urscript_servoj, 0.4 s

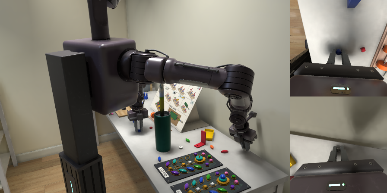R joints 77 70 -111 91 -35 -16 115, 527 -419 828, 40 -6 -91, -14 -99 0, 12. L joints 81 35 -118 115 -62 -20 53, 329 122 820, 0 0 -100, 91 -42 0, 19. Torso joints 779. Base. Camera -489 -816 1460, 65 69 -33, 71 -70 -5
servoj([1.3525, 1.2137, -1.9401, 1.5848, -0.6119, -0.2762, 2.0014]) # right
rq_move(228) # right
servoj([1.4173, 0.6077, -2.0600, 2.0146, -1.0868, -0.3549, 0.9172]) # left
rq_move(212) # left
set_torso([0.779])
set_base([0.000, 0.000, 0.0000])

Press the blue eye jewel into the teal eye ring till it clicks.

servoj([1.4659, 1.2669, -1.9173, 1.8058, -0.7636, -0.3393, 2.0208]) # right
rq_move(255) # right
servoj([1.5044, 0.5982, -1.9708, 2.0159, -1.1887, -0.2406, 0.9923]) # left
rq_move(254) # left
set_torso([0.778])
set_base([0.000, 0.000, 0.0002])
